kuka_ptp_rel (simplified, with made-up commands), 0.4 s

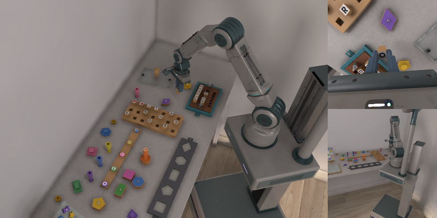R joints 44 35 -15 112 14 35 -85, 325 -387 108, -1 0 -100, 30 -95 0, 18. Torso joints 575. Base. Camera 771 822 1413, -19 -63 -75, -97 24 5

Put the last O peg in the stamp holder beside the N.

PTP_REL {A1 13.61, A2 -3.82, A3 4.82, A4 6.86, A5 -5.02, A6 -4.02, A7 -22.98}
GRIP(0.0)
